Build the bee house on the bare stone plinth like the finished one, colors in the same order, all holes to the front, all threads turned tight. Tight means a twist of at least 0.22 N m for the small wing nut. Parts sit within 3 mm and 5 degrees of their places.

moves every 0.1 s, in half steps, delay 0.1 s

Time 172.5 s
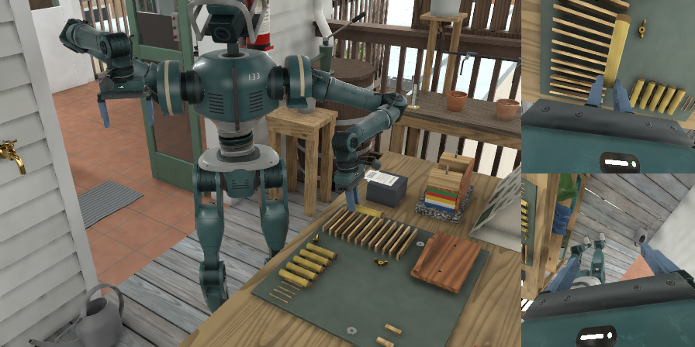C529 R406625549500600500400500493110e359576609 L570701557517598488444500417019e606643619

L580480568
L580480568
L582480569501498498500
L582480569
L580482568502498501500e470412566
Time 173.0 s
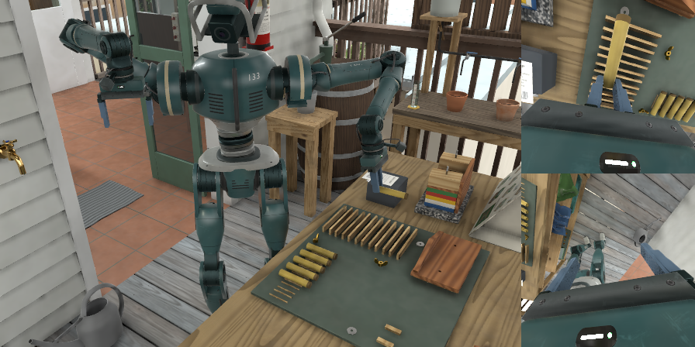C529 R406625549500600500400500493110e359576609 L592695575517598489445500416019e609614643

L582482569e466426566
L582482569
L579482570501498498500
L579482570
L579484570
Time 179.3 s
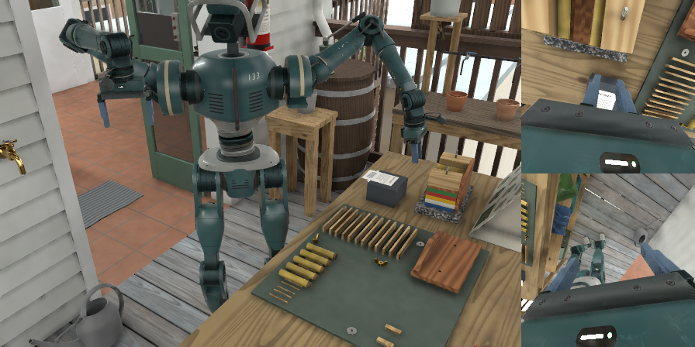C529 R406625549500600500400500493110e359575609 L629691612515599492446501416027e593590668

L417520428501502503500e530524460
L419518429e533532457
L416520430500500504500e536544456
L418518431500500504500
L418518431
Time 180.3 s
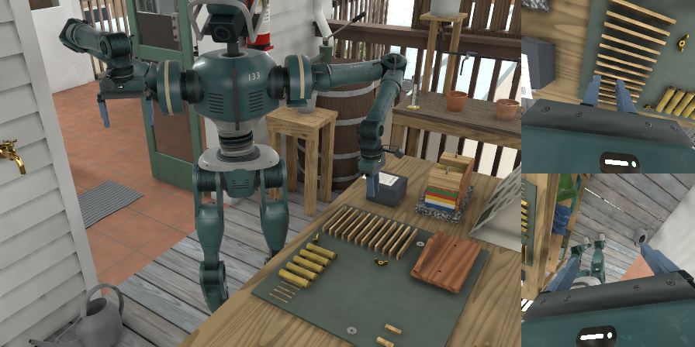C529 R406625549500600500400500493110e359575609 L584701574511599494445501417027e609619640

L418520431501502503500
L418520431501502503500
L416518430
L416518432501502503500
L416518432500502504500e448558411
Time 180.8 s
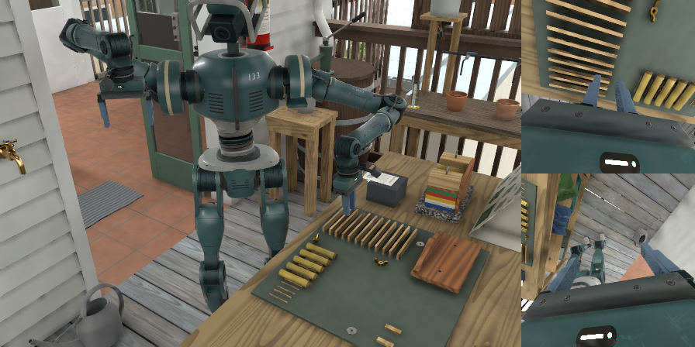C529 R406625549500600500400500493110e359575609 L562706556508600496443501418027e604646617

L416518432e443546413
L416518432501500503500
L416520432501500503500
L416520432501502503500
L418518433501502503500
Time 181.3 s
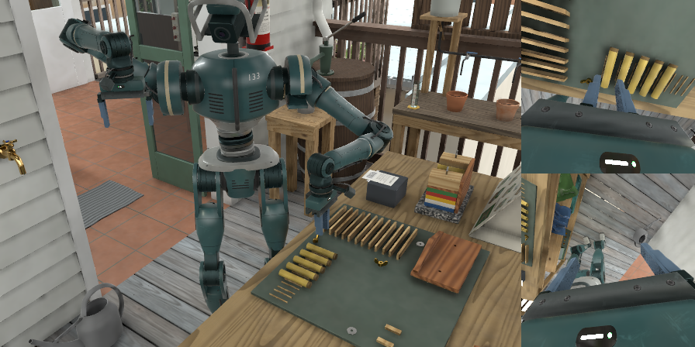C529 R406625549500600500400500493110e359576609 L539711537506600497443501418027e587660593

L416518432500502504500
L415518434
L420516436499502502500
L435514449501502503500
L451510462
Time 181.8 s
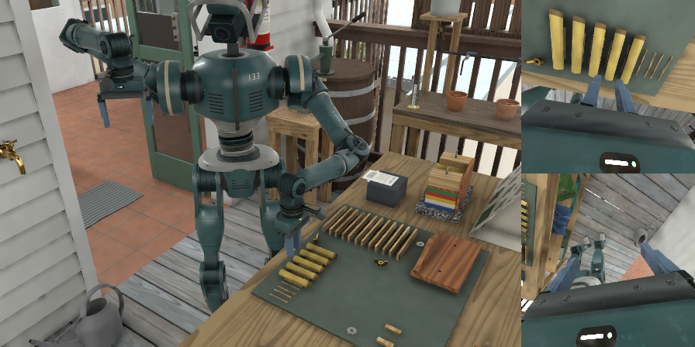C529 R406625549500600499400499493110e359576609 L517716520504600498441501419027e565663576

L474506478
L492502492
hold
hold
L500520500
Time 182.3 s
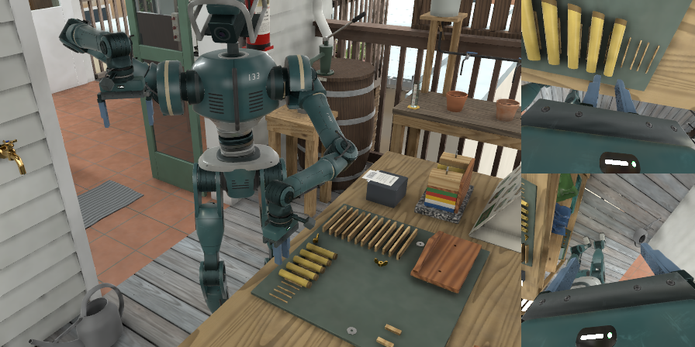C529 R406625549500600500400500493110e359576609 L510718514503600499441501419027e557663572

L501540498497500501500
L500546500
L500542500
L500536500
L500532500
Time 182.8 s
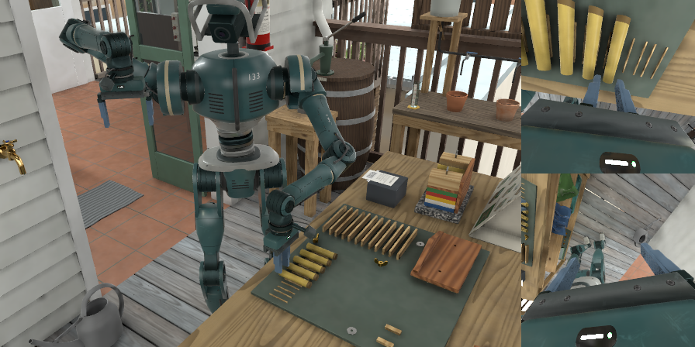C529 R406625549500600500400500493110e359576609 L510726514502600498441499419027e556666574

L500520500
hold
hold
L500500500500498500473
hold
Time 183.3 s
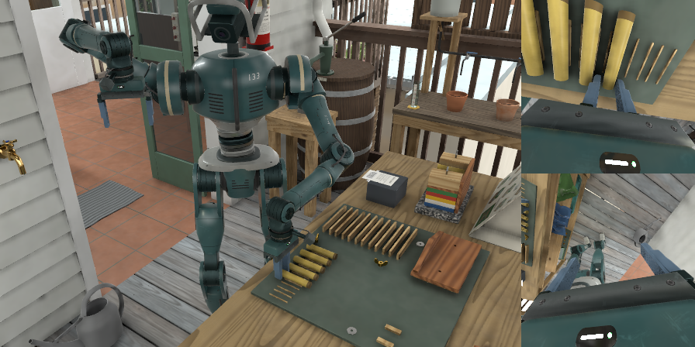C529 R406625549500600500400500493110e359576609 L510731514502600498441499419027e555667574

hold
hold
hold
hold
L500476500
L506450502
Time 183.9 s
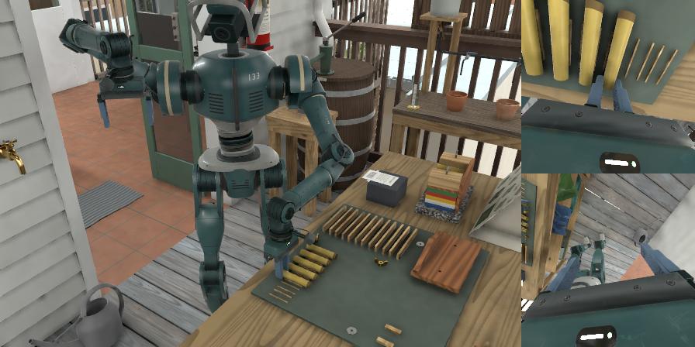C529 R406625549500600500400500493110e359576609 L510731514502600498442500419019e555667574

L525436517
L547440537
L567450552
L578462563
L582466567503498499500
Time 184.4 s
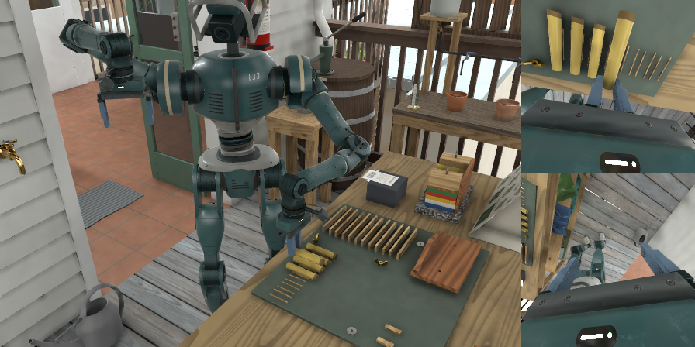C529 R406625549500600500400500493110e359576609 L521715523502600497442499419019e568663578

L583468565
L585470566
L585472566
L584472568500498500500
L583472565
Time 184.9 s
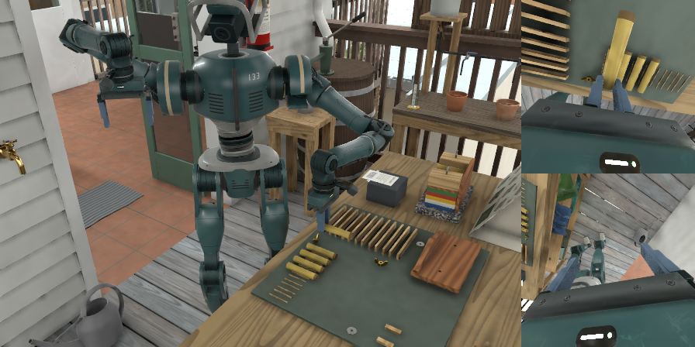C529 R406625549500600500400500493110e359576609 L544707540502600497443499418019e590658596

L583472565
L585472566503498499500
L585474566
L583476565
L584476568
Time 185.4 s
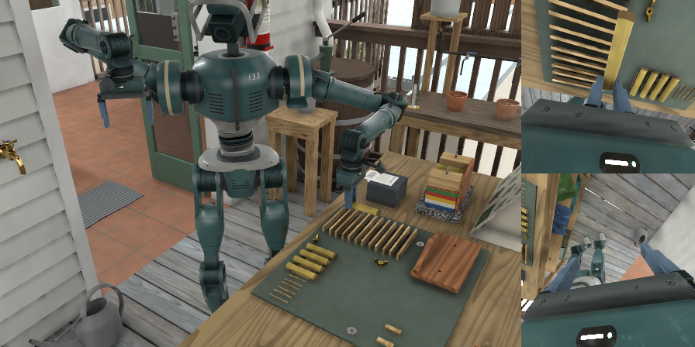C529 R406625549500600500400500493110e359576609 L567699558503600498444500417019e606642619

L586476569502498501500
L585478566
L587478567
L587480567
L587480567501498498500e474418567
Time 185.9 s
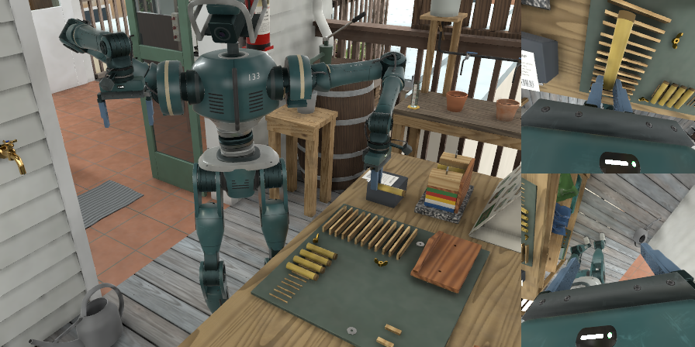C529 R406625549500600500400500493110e359576609 L590693576502600498445500417019e609615643

L586482569
L587482567
L587484567502498501500
L585486566
L585486566
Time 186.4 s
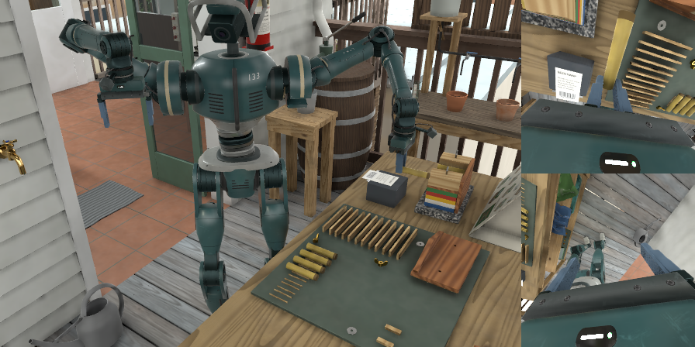C529 R406625549500600500400500493110e359576609 L614688594502600499446500416019e601597658

L585486566501500498500e482490534
L586488569501498498500e488500530
L584490568
L585492566
L577498558
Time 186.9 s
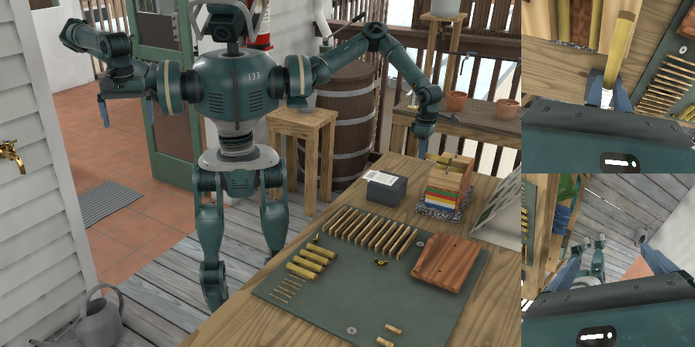C529 R406625549500600499400500493110e359575609 L637685612503600499447500415019e597594666

L558514544
L536532528
L517544511
L504544502
L500528500
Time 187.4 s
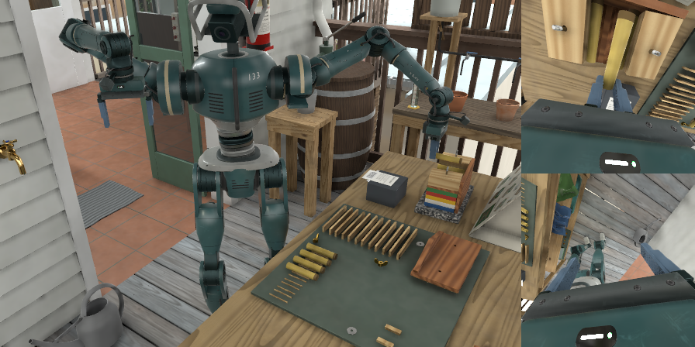C529 R406625549500600500400500493110e359575609 L648692621503600499447501415019e599599666

hold
L500500500500498500500
hold
hold
hold
hold
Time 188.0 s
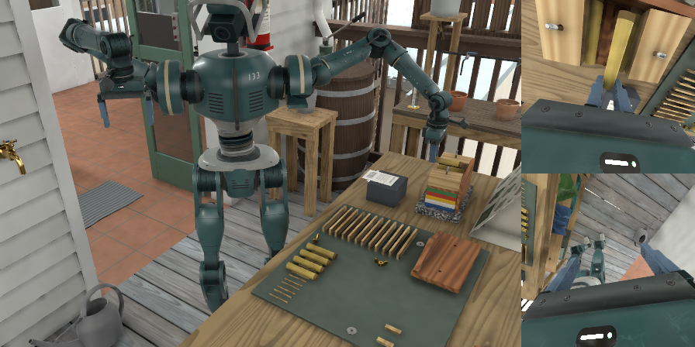C529 R406625549500600500400500493110e359575609 L648694621503600499448501415019e600600665

L498522499
L497542501
L497546501499500502500e510522491
L500538500e509522493
L500530500
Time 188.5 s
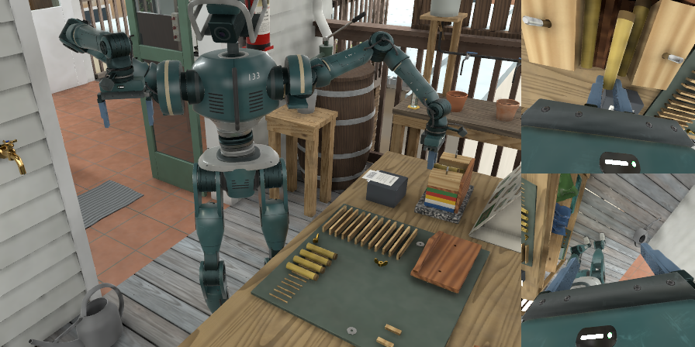C529 R406625549500600500400500493110e359575609 L648702621502600499448500415019e601603663

L500522500500500500510
L500512500
hold
hold
L497500501499500497500
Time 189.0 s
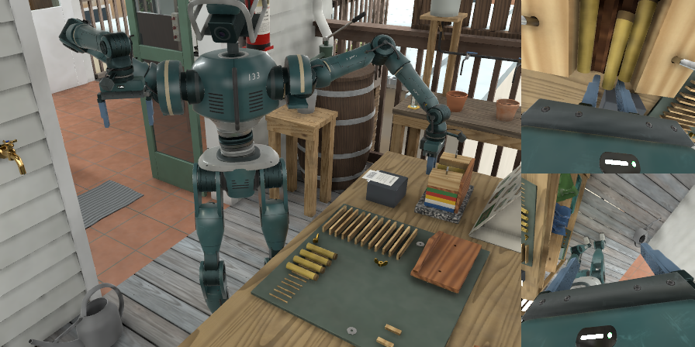C529 R406625549500600500400500493110e359575609 L648706621502600499448500415029e603605661

L491498507495500491500
L482496512493500486500
L479496513492500484500
L483496510491500485500
L489498506
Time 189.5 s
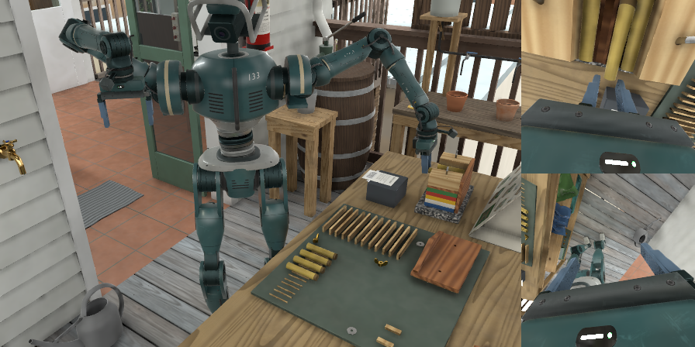C529 R406625549500600500400500493110e359575609 L644705623512599494448501415029e599600665

hold
hold
L500500500500500500471
hold
hold
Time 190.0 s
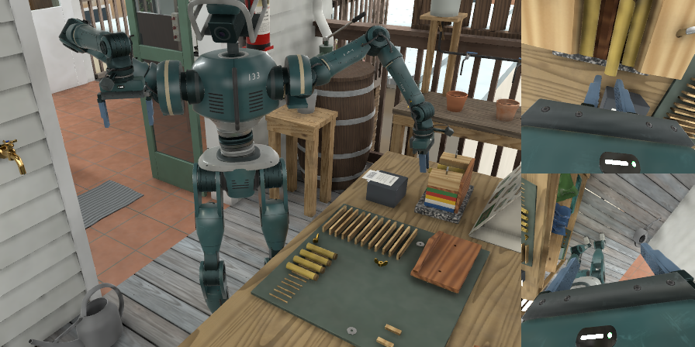C529 R406625549500600500400500493110e359575609 L643705624514599492448501415021e598598667

hold
hold
hold
L503500499
L511500494
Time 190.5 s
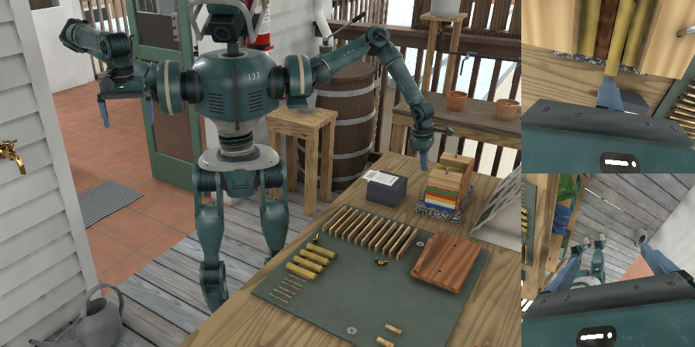C529 R406625549500600500400500493110e359575609 L643705624514599492448501415000e598598667

L521500487
L526498485
L524498484
L515500491
L505500498
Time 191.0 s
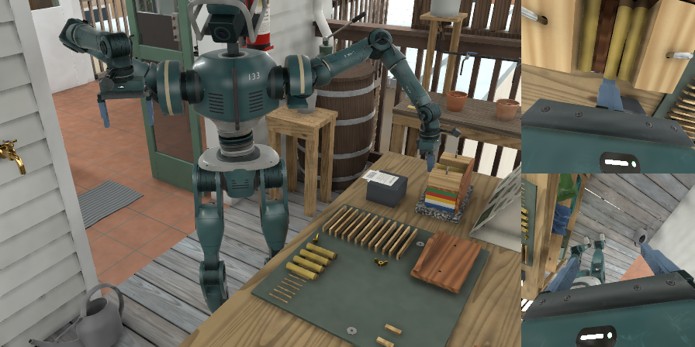C529 R406625549500600500400500493110e359575609 L648705620514599492448501415000e600601665

hold
hold
L491472505498500499527
L484442508
L476418501e466460534
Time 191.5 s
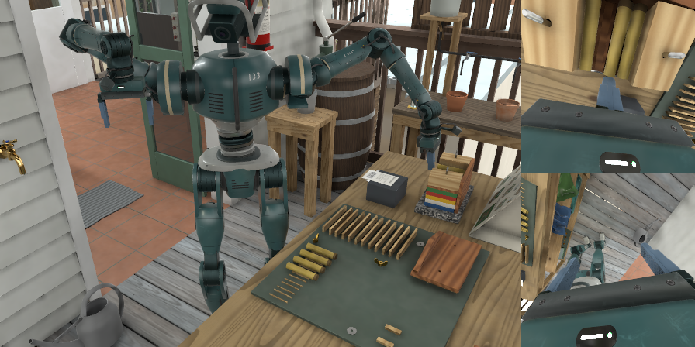C529 R407625549500600500400499493110e359575609 L648701621515599491448500415000e599600665

L467416486e467462527
L445450462501500503500e481468505
L423492442503502503500e499478482
L414516431
L413522433501502503500
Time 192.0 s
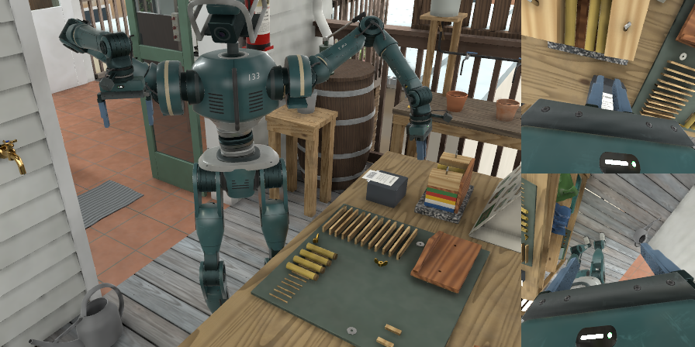C529 R406625549500600500400500493110e359576609 L633688612514599492447501415022e593590669

L413522433
L413522433500500504500
L413522433e531532463
L413522433501502503500
L415520434501502503500
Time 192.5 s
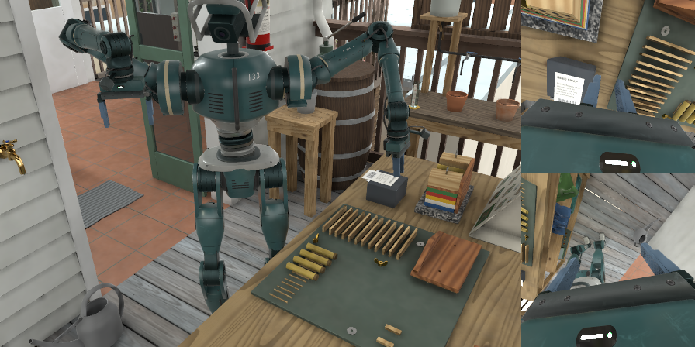C529 R406625549500600499400500493110e359575609 L609694594511599493446500416027e599593658

L413522433
L412522431501502503500
L416520432
L413522433501502503500
L413522433
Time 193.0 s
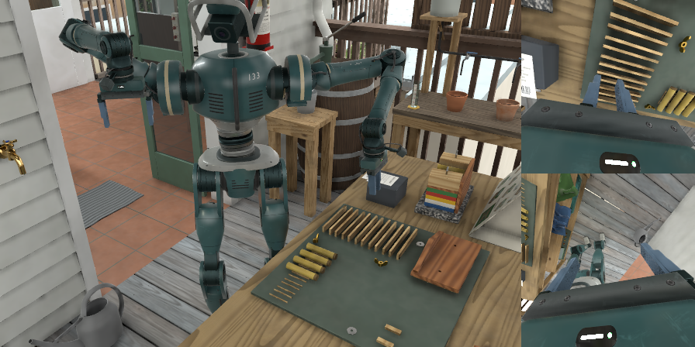C529 R406625549500600500400500493110e359575609 L586700576509599495445501417027e608613643

L414520431501500503500
L414520431500500504500
L412522431
L411522432499502502500e457590406
L413522433501504503500
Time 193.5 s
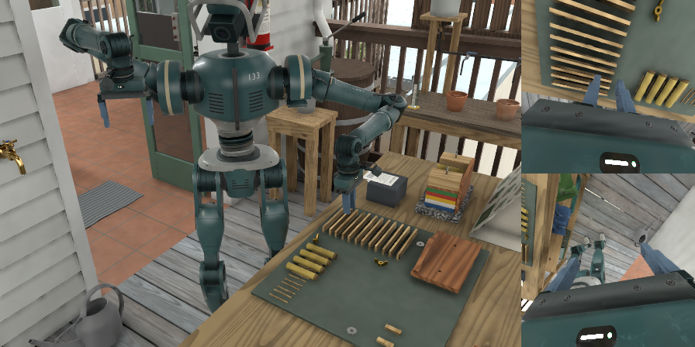C529 R406625549500600500400500493110e359575609 L562706557507600495444500417027e606644622

L413520433
L411522432501502503500
L413522433
L413520433501502503500
L413520433
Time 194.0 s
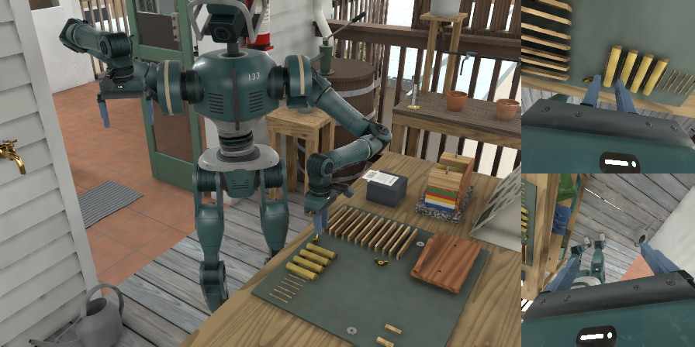C529 R406625549500600499400499493110e359575609 L539712539505600497443501418027e589661598

L413520433501502503500
L418520437
L431516447498500504500
L451512462498500504500
L474508478
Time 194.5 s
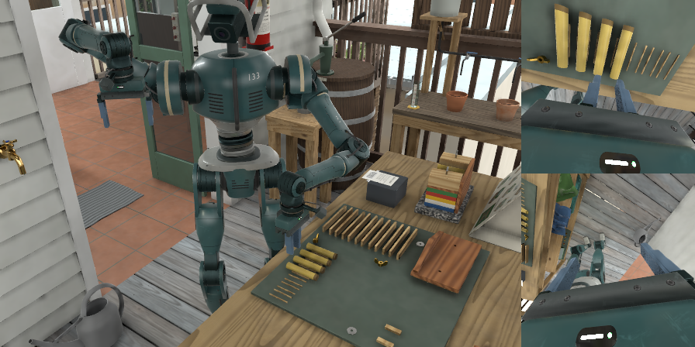C529 R406625549500600500400500493110e359575609 L518717524503600498442500419027e568666580

L492502492
hold
hold
hold
L502520501
L502540501
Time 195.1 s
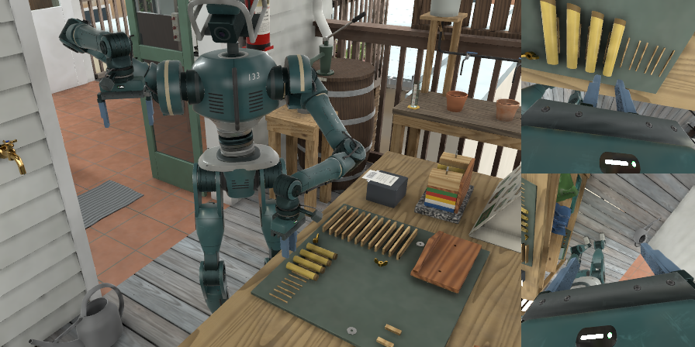C529 R406625549500600500400500493110e359575609 L515718522502600497442499419027e565666578

L502546501501502498500
L502542501
L500538500500500500500
L498532499
L500520500
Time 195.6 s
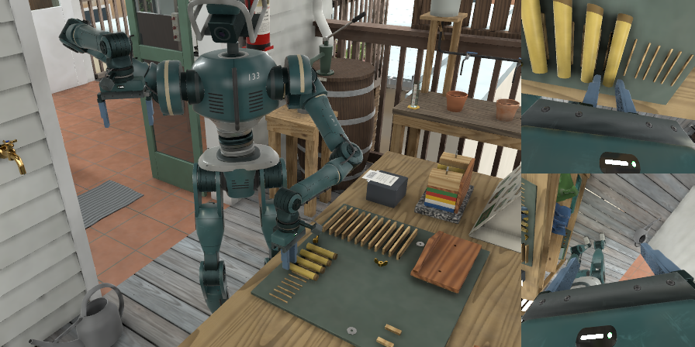C529 R406625549500600500400500493110e359576609 L516729522503600498441500419027e563669580

hold
hold
L500500500500500500473
hold
hold
